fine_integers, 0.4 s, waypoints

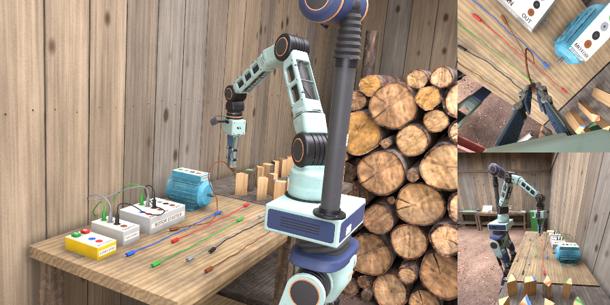R 468 -276 249, 3 -6 -100, 83 -56 5, 13. Base. Camera -438 1335 646, 49 -85 -19, -86 -51 6
46796,-27634,24943,27223,14404,-56,1275,0,0,0

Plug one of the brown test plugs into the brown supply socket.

50030,-13256,21925,29820,9644,3877,666,14,13,1
